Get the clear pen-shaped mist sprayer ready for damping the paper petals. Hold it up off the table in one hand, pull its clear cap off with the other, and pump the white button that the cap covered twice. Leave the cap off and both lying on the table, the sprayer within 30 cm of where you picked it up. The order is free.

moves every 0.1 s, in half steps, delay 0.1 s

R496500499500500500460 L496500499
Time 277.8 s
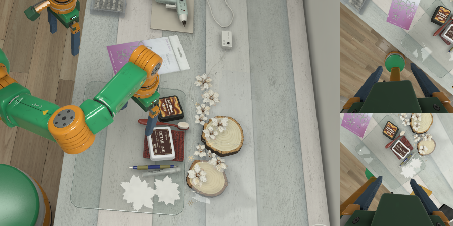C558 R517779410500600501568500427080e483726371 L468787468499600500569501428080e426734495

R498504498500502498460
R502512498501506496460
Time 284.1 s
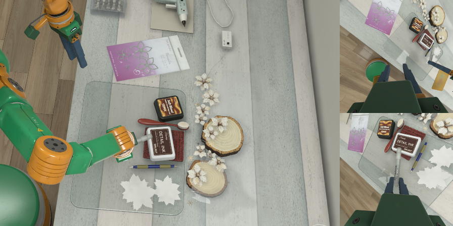C558 R508815411502590543542539418014e474733358 L479793456529595485567469433036e424739499

R429476532530476518500 L538516457483496465500
R431474530530476516500 L538516457483496465500
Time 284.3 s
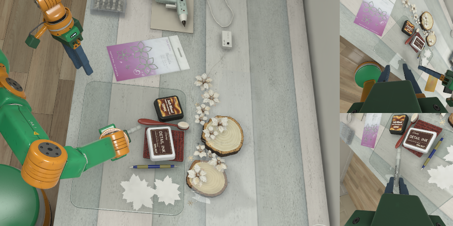C558 R501813415493585552545549425014e472734356 L483795451540589480565457437036e424742500

R437476527528480514500 L537516457482496467500
R446480523524484514500 L535518456482498469500
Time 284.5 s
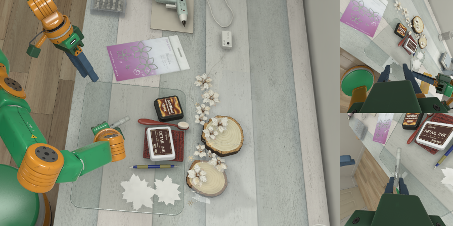C558 R494810418484579560548559435014e470736355 L488796446551583476560446441036e425745500

R461486517517488510500 L536520463485498476500
R474490512511492506500 L535524471490498482500
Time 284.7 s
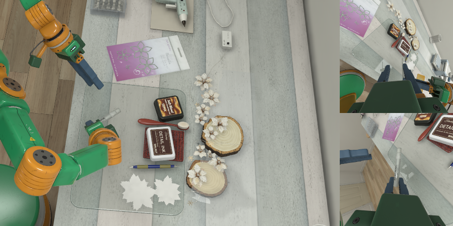C558 R489808420477572565548567443014e469737354 L492798442559575471554436445036e426750500

R485494506506494503500 L529526480495498489500
L522524485
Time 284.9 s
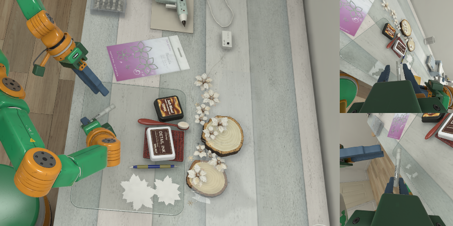C558 R486807421473569567549570448014e469738354 L496801438564570469550431448036e427754498

L513518492
L507510495
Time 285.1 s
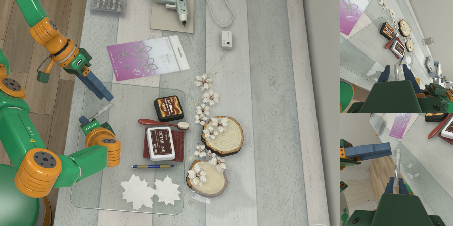C558 R485807421472568567549571449014e469738354 L498804436565569469549430449036e428757496

L502504498
hold
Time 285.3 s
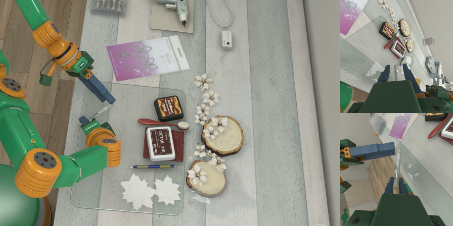C558 R485807421472568567549571449014e469738354 L500805436566569469549430449036e429758494

hold
hold
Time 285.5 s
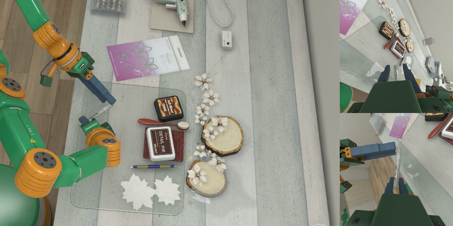C558 R485807421472568567549571449014e469738354 L500805436566569469549430449036e429758494

hold
hold
L494500501
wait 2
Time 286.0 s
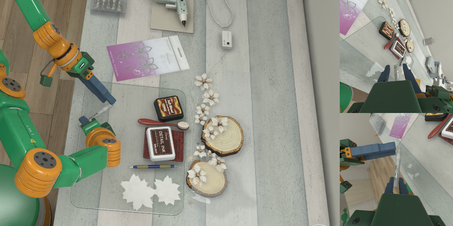C558 R485807421472568567549571449014e469738354 L500805436566569469549430449036e429758494

hold
L498502498
L499506496
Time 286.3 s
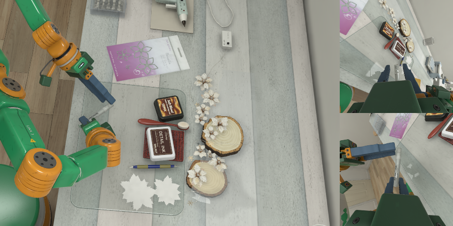C558 R485807421472568567549571449014e469738354 L499805436566569469549430449036e429758495

L501510492
L501512490
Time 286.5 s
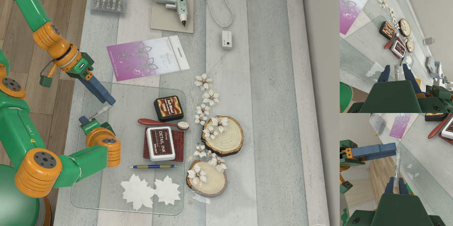C558 R485807421472568567549571449014e469738354 L500806436566569469549430449036e429758494

L499512492
L499508496
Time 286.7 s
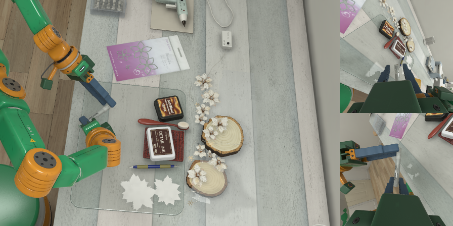C558 R485807421472568567549571449014e469738354 L500808434566569469549430448036e429760493

hold
L498500500
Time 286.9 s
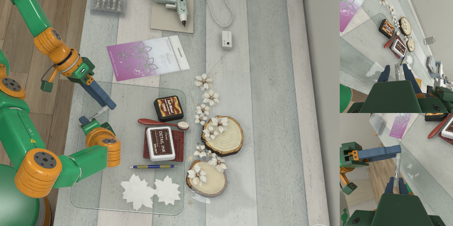C558 R485807421472568567549571449014e469738354 L500808434566569469549430448036e429760492

L496500499498500500464
hold
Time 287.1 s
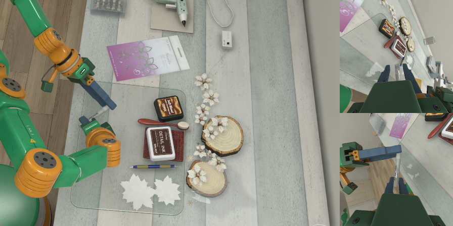C558 R485807421472568567549571449014e469738354 L500808434566569469549430449036e429760492

hold
hold
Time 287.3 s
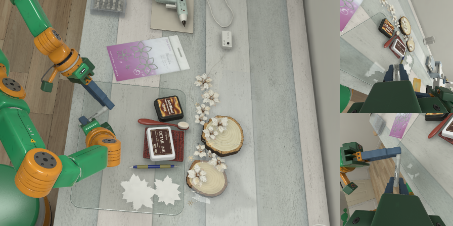C558 R485807421471568567549571449014e469738354 L500808434566568468549429449014e429760492

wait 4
L501498504
L507498509
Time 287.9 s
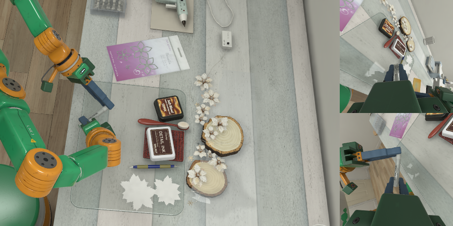C558 R485807421471568567549571449014e469738354 L500808434566568468549429449013e429760492

L514500516
L517500521
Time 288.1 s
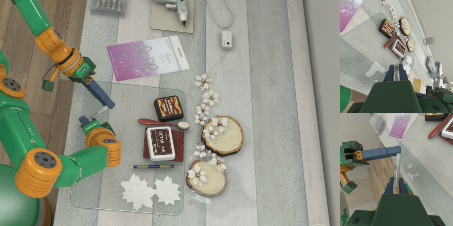C558 R486807421472568567549571449014e469738354 L501808434566568468549429449013e429760492

L517500521
L516502518500502500500
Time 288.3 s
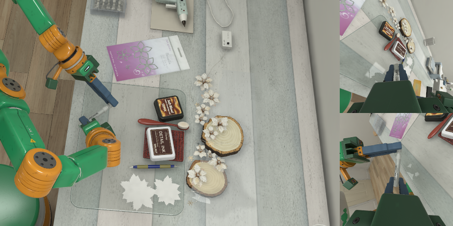C558 R486807421472568568549571449014e469738354 L503808437565568468549429449013e429759493

L507510509495510507500
L500518500488520514500
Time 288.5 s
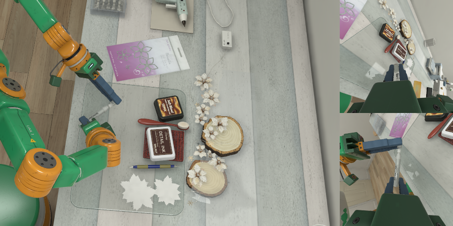C558 R486807421472568567549571449014e469738354 L505809439565569467549429449013e429759493

L495522493483524518500
L491520491484524516500
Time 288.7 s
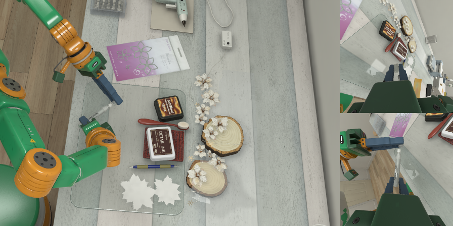C558 R485807421472568567549571449014e469738354 L506811439559570460549430448013e430759492

L491512491489516508500
hold
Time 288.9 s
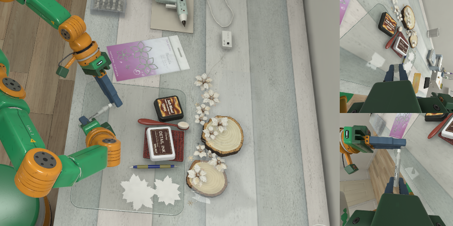C558 R486807421472568567549571449014e469738354 L505813438551571451549430449013e430762490

hold
hold
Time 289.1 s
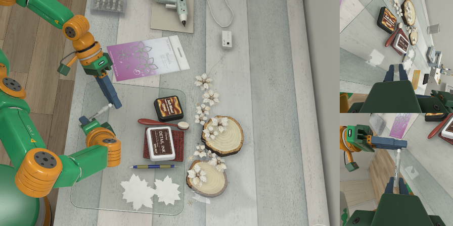C558 R486807421472568567549571449014e469738354 L505813437549570448548429449013e430763490

hold
hold
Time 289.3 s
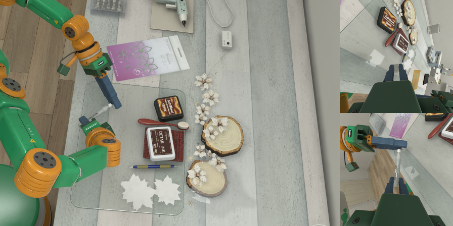C558 R485807421472568567549571449014e469738354 L505813437549570449548429449013e430763490

L489498492
L482498485
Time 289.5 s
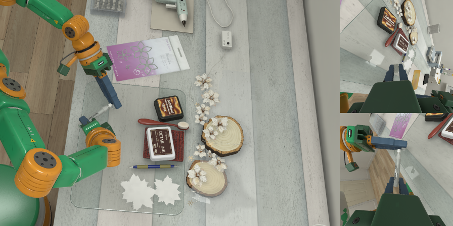C558 R486807421472568567549571449014e469738354 L505813437549570449548429449013e430763490

L480498485
L482500487
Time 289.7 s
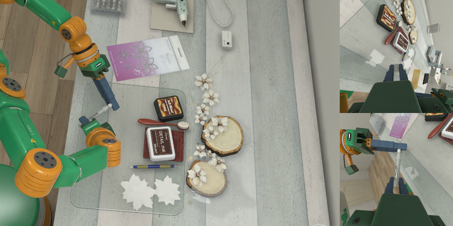C558 R485807421472568567549571449014e469738354 L503813436549570449548429449013e430763491

L484500488
L486498488
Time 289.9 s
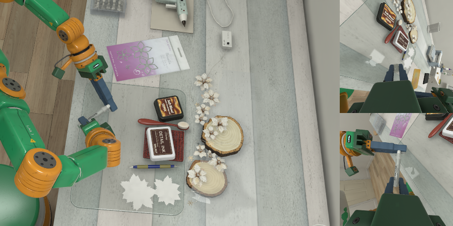C558 R485807421471568567549571449014e469738354 L502813435549571449549429449013e429762491

hold
hold
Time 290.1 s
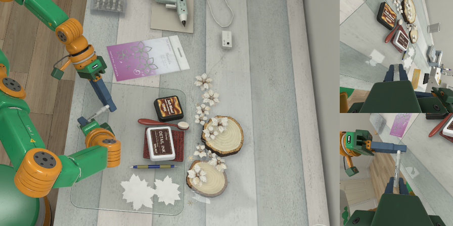C558 R485807421470568567549571449014e469738354 L502813435550571450549429449013e429762492

hold
L500498500
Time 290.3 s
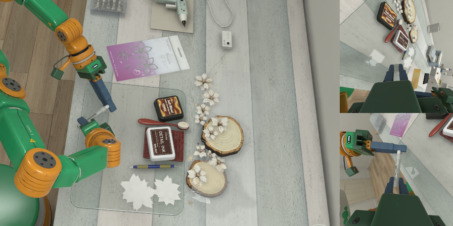C558 R485807421470568567549571449014e469738354 L502813434550571449549429449013e429762492

L507498507
L512500514
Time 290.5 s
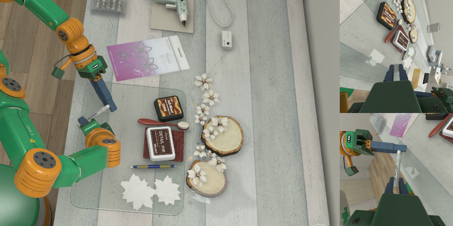C558 R485807421471568567549571449014e469738354 L503813435549571449549429449013e430762491

L512500514
L508500511500500500500
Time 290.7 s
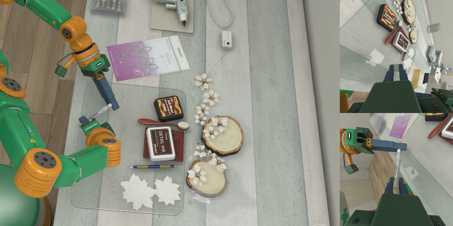C558 R486807421472568567549571449014e469738354 L504813436548571448549429449013e430763490

L501498504
L491498495
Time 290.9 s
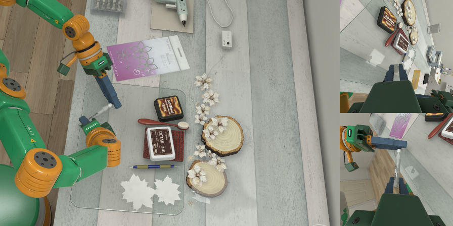C558 R486807421472568567549571449014e469738354 L505813437548571448549429449013e430763490

L484498488
L482498485
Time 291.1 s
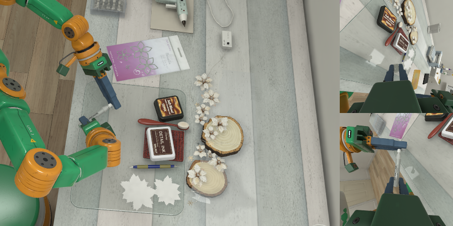C558 R485807421472568567549571449014e469738354 L504813436549571449549429449013e430763490

L484498488
L486500488
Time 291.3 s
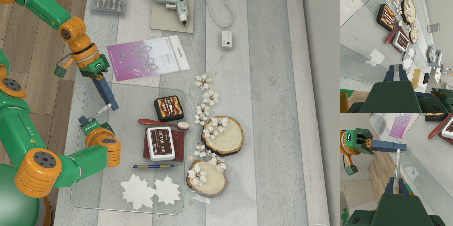C558 R485807421472568567549571449014e469738354 L503813435549571449549429449013e430762491

L488500488
L489498490
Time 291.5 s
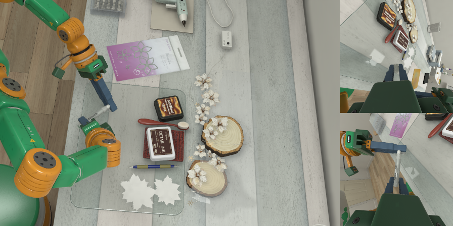C558 R485807421471568567549571449014e469738354 L502813435549571449549429449013e430762491

hold
hold
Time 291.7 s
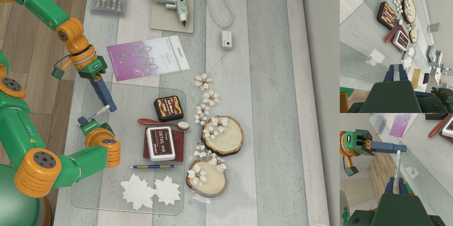C558 R485807421471568567549571449014e469738354 L502813435549571449549429449013e429762491

hold
L496500497
L500500502
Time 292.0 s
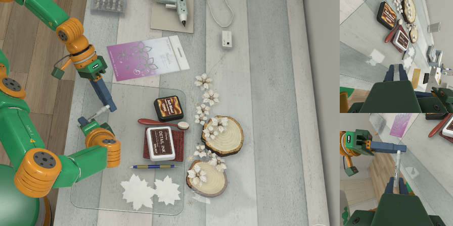C558 R485807421471568567549571449014e469738354 L502813435549571449549429449013e429762491

R501502504500502498500 L506500511500502500500
R502502502498504498500 L514502518504502501500
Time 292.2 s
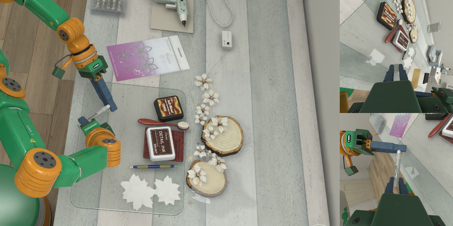C558 R485807421471568567549571449014e469738354 L502813435549571449549429449013e429762491

R504508499493506495500 L510506526510504501500
R507514495487506492500 L502512531516508502500
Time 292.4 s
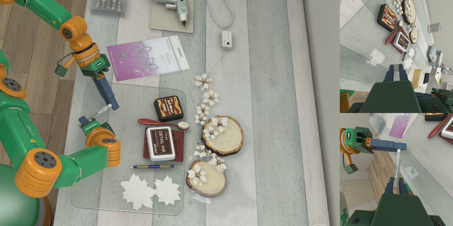C558 R486807421472569567549570448014e469738354 L504814437548571449549430448013e430763490

R511524492480510487500 L489518535526512504500
R514530488474512482500 L481524536531514507500
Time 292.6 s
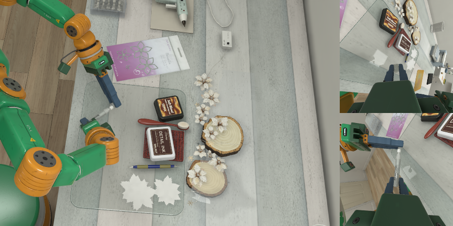C558 R486809421476572565549567444014e469737354 L505815440546574451548433443013e431762489

R516532486473514480500 L477526535535516507500
R518532484471514480500 L475526535535516507500
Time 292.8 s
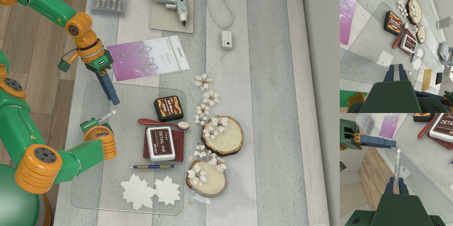C558 R488812420483579558550558436014e469734355 L503817444542580458545441433013e431761488

R521532483471516480500 L475524535535516507500
R521532483471516480500 L475524535533516507500
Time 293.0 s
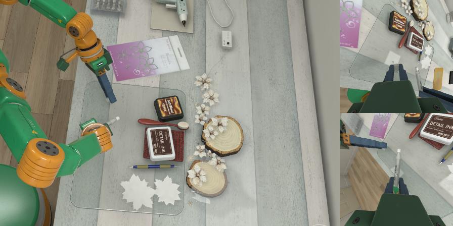C558 R490816418492586550550547428014e471731357 L501820447538586466542451424013e432759487

R516528486473512480500 L477522533531514507500
R507526491476510484500 L479520531529514506500
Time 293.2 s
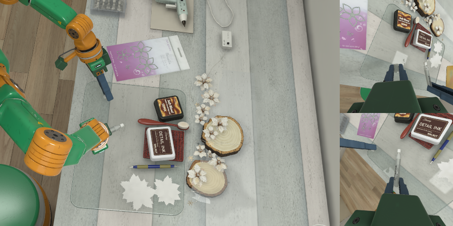C558 R493819416501591541549535420014e475727362 L499823451534591475539462416013e432758486

R507526491478512485500e524530503 L477520533531514507500
R516528486475514480500 L475522533533516507500
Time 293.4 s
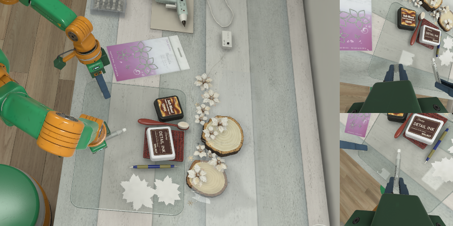C558 R494822415506594532548525416014e479724368 L497825455531593483535472411013e433757485

R518530486475514480500 L477524531533514507500
R516530488478512483500 L482526530527512506500
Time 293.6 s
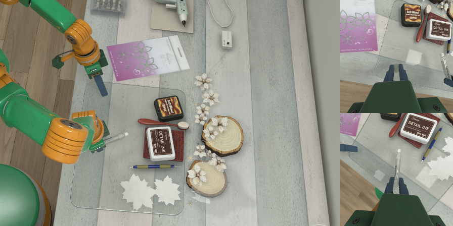C558 R495825414514596523545515412014e481730366 L495828458528596493530484406013e433757484

R511532492486508488500 L485530522520510505500
R503534494491506493500 L490532513512506502500
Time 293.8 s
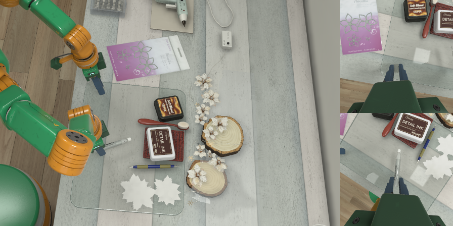C558 R497829413521597515542505409014e484738365 L493830461526596502526495404013e434757482

R498530498 L493530505
R496524499498500500500 L496524501
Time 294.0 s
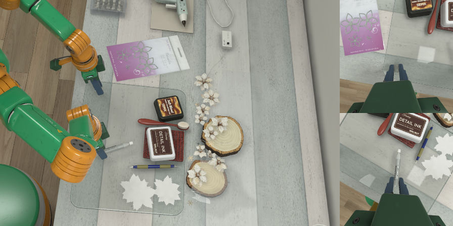C558 R498832412524597511540501408014e485745364 L493834463525597505523499403013e434759481

R498514500 L496516499500500500500e497522493
R498508500 L496510499
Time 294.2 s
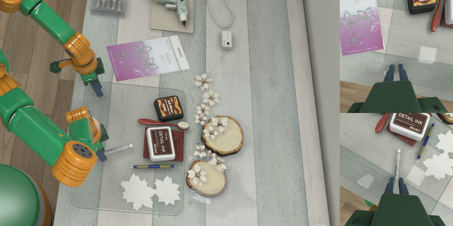C558 R498835412524597510540500408014e485749364 L492837463525597506523500403013e434760480

hold
R498504500
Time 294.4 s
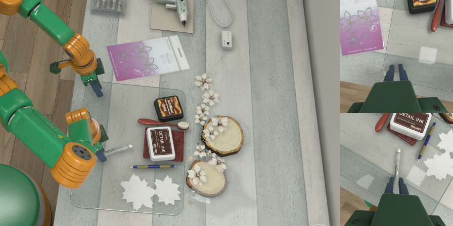C558 R498836412524596511540500408014e485749364 L492837463526596506523500403013e434762480

hold
hold
